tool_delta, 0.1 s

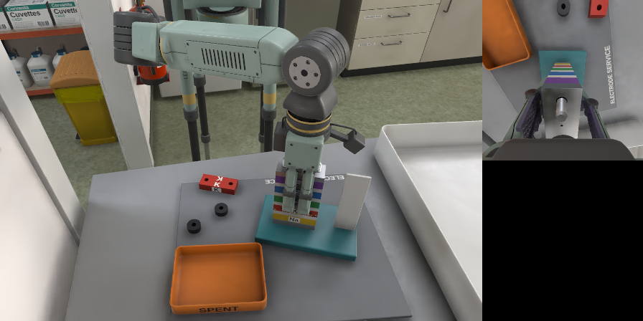R 92 457 419, 0 100 0, 24 0 97, 44. Base. Camera 559, -1 67 74, 100 2 0

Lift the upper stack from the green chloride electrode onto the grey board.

R500500500500500500476 B500500500
